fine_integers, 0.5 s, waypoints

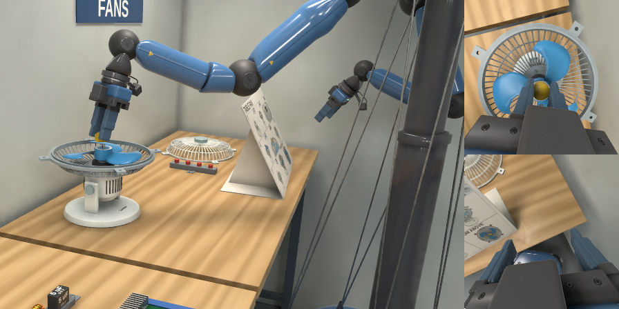R 335 -150 1026, 54 14 -83, 25 -97 0, 94. L 336 795 1063, -3 31 -95, 100 10 0, 27. Base. Camera -727 1434 1376, 67 -69 -27, -70 -71 8
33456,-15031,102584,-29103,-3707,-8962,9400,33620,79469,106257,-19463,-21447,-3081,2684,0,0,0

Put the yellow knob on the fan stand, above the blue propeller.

33468,-15104,102563,-29096,-3703,-8959,9400,33862,78600,105023,-19456,-21440,-3078,1478,-4,-6,-1
